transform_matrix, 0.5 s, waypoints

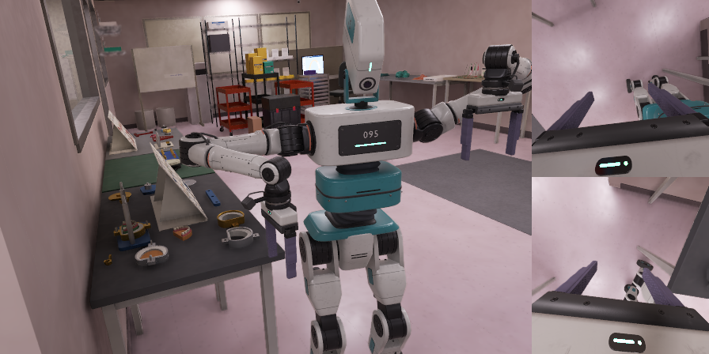R 362 -338 953, 0 0 -100, -97 -24 0, 107. L 310 279 1174, 0 0 -100, 0 -100 0, 128. Base. Camera 1251 -480 1498, -94 12 -32, 15 99 -7
right matrix: 0.239 -0.971 -0.004 0.362 -0.971 -0.239 -0.003 -0.338 0.002 0.004 -1.000 0.953; gripper: 0.107
left matrix: 1.000 0.000 0.002 0.310 0.001 -1.000 -0.003 0.279 0.002 0.003 -1.000 1.174; gripper: 0.128
base: 0.000 0.000 0.000

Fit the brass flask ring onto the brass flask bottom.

right matrix: 0.239 -0.971 -0.001 0.362 -0.971 -0.239 -0.001 -0.339 0.001 0.002 -1.000 0.953
left matrix: 1.000 0.000 0.000 0.311 0.000 -1.000 0.000 0.278 0.000 0.000 -1.000 1.173
base: -0.127 -0.017 0.266
